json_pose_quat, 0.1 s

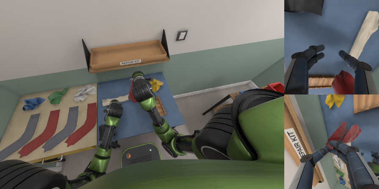R 534 -83 1136, 59 0 -81, -80 9 -59, 0, tips 0 -8 144, 12 2 146, -12 4 147. L 457 93 902, 14 0 -99, 98 16 14, 36, tips 0 27 145, 12 -26 147, -12 -26 147. Base. Camera 99 -16 1669, 51 -12 -85, -23 -97 0
{"right": {"position": [0.534, -0.083, 1.136], "rotation": [0.228, -0.640, 0.703, -0.210], "gripper": 0.000, "thumb": [0.000, -0.008, 0.144], "index": [0.012, 0.002, 0.146], "middle": [-0.012, 0.004, 0.147]}, "left": {"position": [0.457, 0.093, 0.902], "rotation": [0.053, 0.645, 0.761, 0.044], "gripper": 0.036, "thumb": [0.000, 0.027, 0.145], "index": [0.012, -0.026, 0.147], "middle": [-0.012, -0.026, 0.147]}, "base": [0.000, 0.000, 0.000]}

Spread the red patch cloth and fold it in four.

{"right": {"position": [0.531, -0.086, 1.137], "thumb": [0.000, 0.018, 0.129], "index": [0.012, -0.018, 0.134], "middle": [-0.012, -0.018, 0.134]}, "left": {"position": [0.456, 0.095, 0.903], "rotation": [0.053, 0.645, 0.761, 0.045], "gripper": 0.037}}
